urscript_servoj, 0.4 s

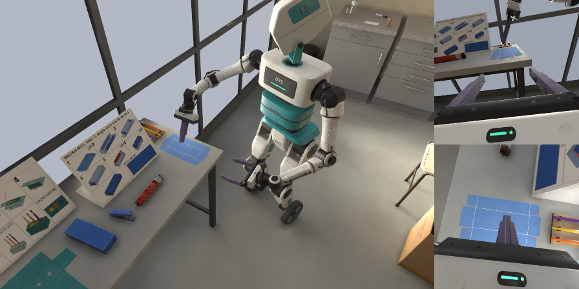R joints 42 44 -38 96 -127 81 11, 577 -269 861, 40 15 -91, 36 -93 0, 0. L joints 5 19 -21 82 107 -51 85, 469 13 794, 35 -93 -14, -94 -35 0, 128. Torso joints 364. Base. Camera 1155 745 1919, -46 -56 -69, -77 63 0
servoj([0.7403, 0.7700, -0.6702, 1.6684, -2.2080, 1.4051, 0.1845]) # right
rq_move(255) # right
servoj([0.0950, 0.3297, -0.3737, 1.4371, 1.8620, -0.8912, 1.4848]) # left
rq_move(0) # left
set_torso([0.364])
set_base([0.000, 0.000, 0.0000])

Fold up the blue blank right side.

servoj([0.6769, 0.7596, -0.6936, 1.6293, -2.2471, 1.3116, 0.1695]) # right
servoj([0.0944, 0.3313, -0.3744, 1.4398, 1.8606, -0.8896, 1.4881]) # left
